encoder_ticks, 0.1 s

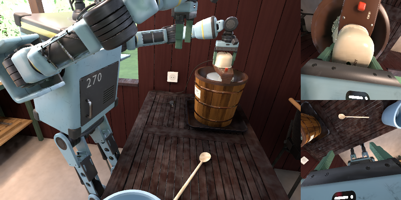R joints 125 -1 -73 64 -74 114 -108, 431 40 561, 0 0 -100, 0 -100 0, 110. L joints 104 49 -74 50 80 -105 -76, 557 511 375, -1 -1 -100, -97 -24 1, 88. Torso joints 502. Base. Camera 585 -594 675, -36 81 -47, 92 40 0
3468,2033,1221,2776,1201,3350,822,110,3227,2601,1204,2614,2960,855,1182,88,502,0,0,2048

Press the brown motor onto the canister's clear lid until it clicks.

3466,2036,1221,2780,1202,3349,824,110,3217,2605,1206,2625,2959,860,1188,78,503,0,0,2048
